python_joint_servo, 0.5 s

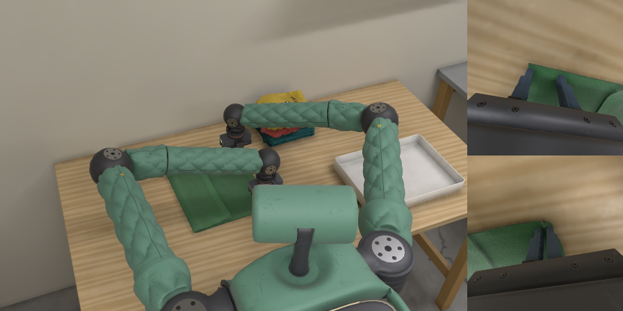R joints 93 35 -105 88 93 -76 -129, 870 -158 17, 0 0 -100, 4 -100 0, 8. L joints 94 11 -106 107 89 -75 98, 615 -172 16, 0 0 -100, -4 100 0, 42. Torso joints 585. Base. Camera -486 340 1389, 69 -25 -68, -35 -94 -1
right.servo_j([1.624, 0.606, -1.840, 1.538, 1.616, -1.326, -2.259])
right.gripper.move(0.008)
left.servo_j([1.642, 0.197, -1.843, 1.861, 1.552, -1.301, 1.704])
left.gripper.move(0.042)
torso.move(0.585)
base.move(0.000, 0.000, 0.000)

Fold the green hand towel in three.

right.servo_j([1.623, 0.605, -1.840, 1.536, 1.616, -1.325, -2.261])
right.gripper.move(0.005)
left.servo_j([1.638, 0.199, -1.847, 1.860, 1.548, -1.300, 1.702])
left.gripper.move(0.032)
